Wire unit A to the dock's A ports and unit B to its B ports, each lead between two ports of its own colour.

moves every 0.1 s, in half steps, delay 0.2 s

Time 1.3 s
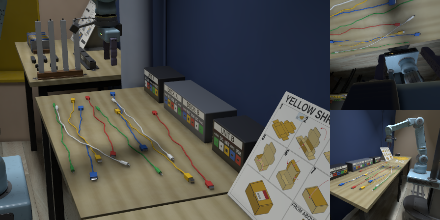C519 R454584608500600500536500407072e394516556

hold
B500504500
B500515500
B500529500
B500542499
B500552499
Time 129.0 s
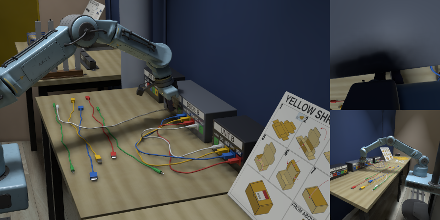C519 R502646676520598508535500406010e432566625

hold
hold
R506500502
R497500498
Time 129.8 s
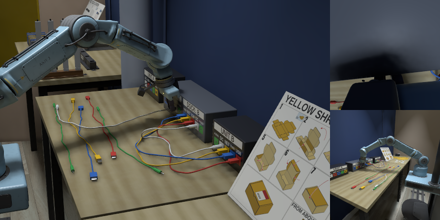C519 R503646676522597509536500407010e432566625

R494500498499500502505
hold
hold
R500496500
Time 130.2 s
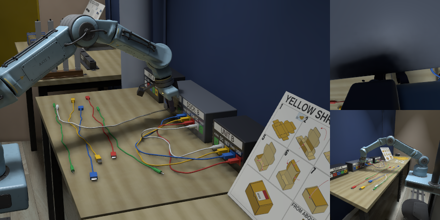C519 R502646676521597508536500407016e432566625

R497474501500498500500
R490452500500494500500
R471444492501482498500
R453454484500470500500
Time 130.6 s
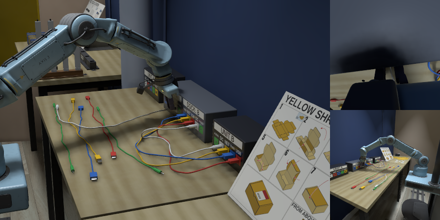C519 R501639676521597509539500408016e431563624

R432470475500464500500
R417490472500462500500
R409500469500462500500
R408502468500462500503
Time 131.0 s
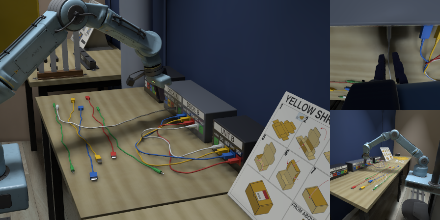C519 R488634671519597514559500420016e424548616

R409502466500462500500
R411502468500462500500
R411502468500462500500
R408502468500462500500
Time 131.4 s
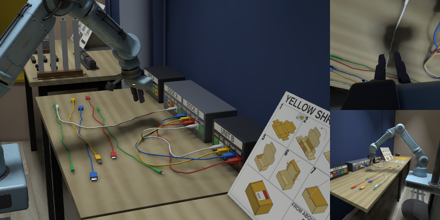C519 R468634664515597519580500440019e416536606

R409502466500462500500
R408502468500462500500
R408502468502462501500
R408502468502462501500
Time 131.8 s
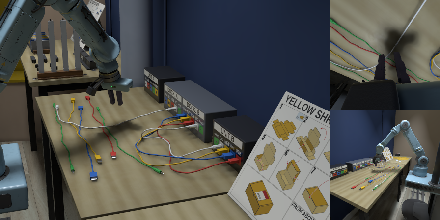C519 R445635656508597523595499469019e410529597

R407504465500462500500
R409506466500462500500
R409508466502462501500
R411508468501464503500
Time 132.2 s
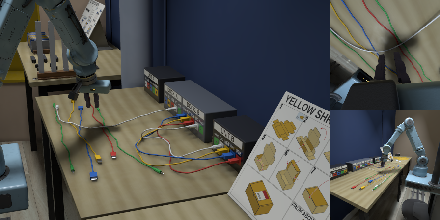C519 R428636650503597525600499493019e404524590

R424508472499470502500
R442506479500476500500
R468504490500486500500
R491502496
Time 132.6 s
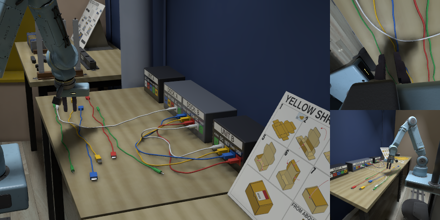C519 R411637643496597526599499516019e400521586

hold
hold
B500501500
B500507500
B500517500
